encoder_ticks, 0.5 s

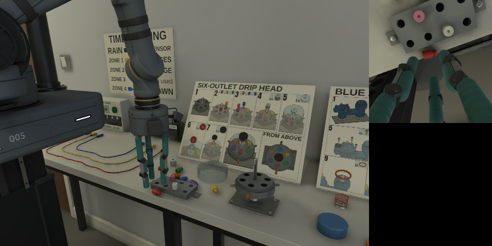R joints 26 -115 48 118 -5 16 153, 210 255 54, 0 -1 -100, 93 37 0, 39. Torso joints 824. Base. Camera 614 -211 388, -52 81 -28, 85 53 -4
2346,742,2593,3393,1995,2235,3794,39,824,0,0,2048

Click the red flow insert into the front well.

2363,735,2619,3398,2024,2194,3781,39,824,0,0,2048
